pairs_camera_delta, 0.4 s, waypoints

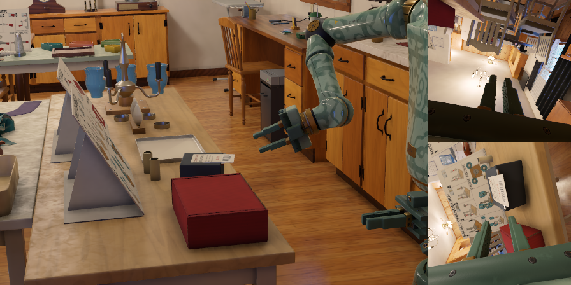R 122 -1 1870, -91 37 16, 40 89 23, 30. L 295 149 1347, -98 9 -16, 18 28 -94, 12. Base. Camera 630, -3 -96 -27

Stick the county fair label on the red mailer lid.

R: position x=-10 y=-8 z=+32 rotation rx=+0.2 ry=+0.0 rz=+4.9 | L: position x=+0 y=+0 z=+0 rotation rx=+0.0 ry=-0.1 rz=+0.0 | base forward=+0 left=+0 turn_left=+0.0
